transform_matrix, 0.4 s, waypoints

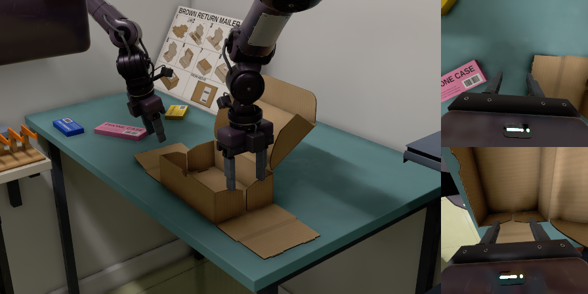R 426 -118 83, 1 0 -100, 100 0 1, 65. L 438 309 42, 26 3 -97, 1 -100 -3, 52. Base. Camera -220 -1006 635, 50 77 -40, 83 -56 -2
right matrix: -0.004 1.000 0.008 0.426 1.000 0.004 -0.003 -0.118 -0.003 0.008 -1.000 0.083; gripper: 0.065
left matrix: 0.967 0.010 0.256 0.438 0.002 -0.999 0.033 0.309 0.256 -0.032 -0.966 0.042; gripper: 0.052
base: 0.000 0.000 0.000

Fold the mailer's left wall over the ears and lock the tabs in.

right matrix: -0.005 1.000 0.001 0.423 1.000 0.005 -0.005 -0.120 -0.005 0.001 -1.000 0.073; gripper: 0.066
left matrix: 0.966 0.009 0.258 0.438 0.002 -1.000 0.030 0.312 0.258 -0.028 -0.966 0.016
